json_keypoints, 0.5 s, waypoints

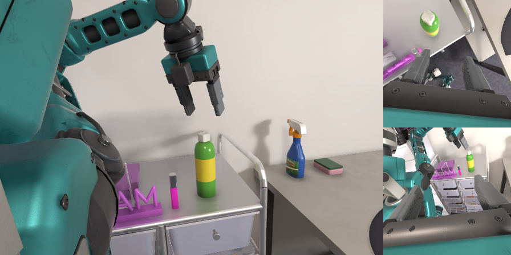R 318 -69 382, -31 93 -21, 95 29 -13, 94. L 260 416 268, 29 27 -92, 75 -66 5, 60. Camera 149 -61 357, 16 95 -26, 98 -18 -6
{"right": {"points": [355.3, -180.6, 407.9, 264.1, -85.8, 389.8, 372.3, -53.0, 375.1]}, "left": {"points": [225.1, 383.8, 378.2, 289.8, 389.6, 269.7, 229.5, 442.1, 266.1]}}

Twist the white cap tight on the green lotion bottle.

{"done": true}
